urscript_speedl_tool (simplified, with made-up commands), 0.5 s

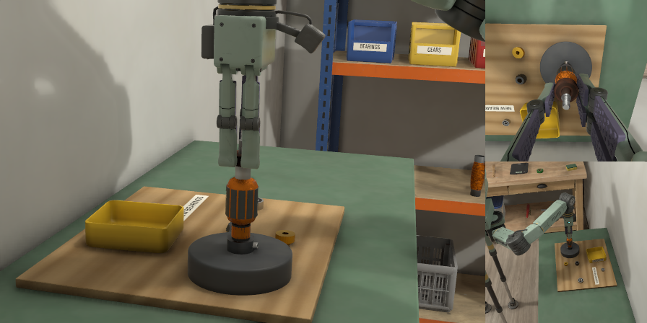R 7 173 756, 1 100 0, -22 0 -98, 30. Camera 1160, 1 24 97, 100 -3 0

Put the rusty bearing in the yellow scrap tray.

speedl(in_tool([-0.001, -0.001, -0.010, 0.00, 0.00, 1.82]), a=5)
rq_move(212)
